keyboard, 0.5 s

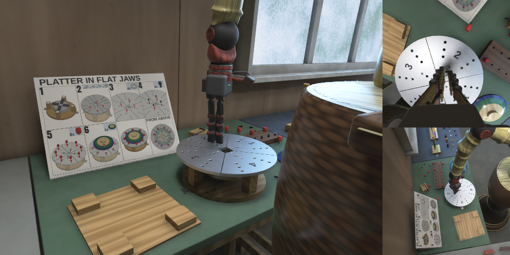R 84 260 712, 1 100 -1, 39 0 92, 9. Camera 1202, 1 32 95, 100 -3 0

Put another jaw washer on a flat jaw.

> f8 w1 x1
